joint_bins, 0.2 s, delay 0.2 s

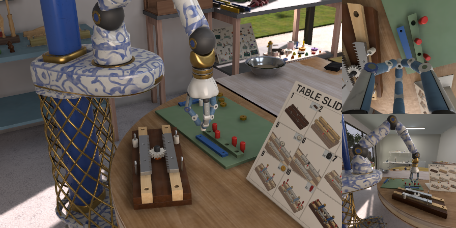R joints 18 41 -5 104 6 36 -33, 490 -170 866, -1 1 -100, 99 12 0, 11, tips 0 -14 146, 12 7 146, -12 6 146. Torso joints 570. Base. Camera 937 -1207 1426, -43 80 -42, 89 45 -4

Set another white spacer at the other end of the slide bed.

141 137 123 105 132 142 110 0 128 128 128 128 128 128 128 128 128 128 128 128 128
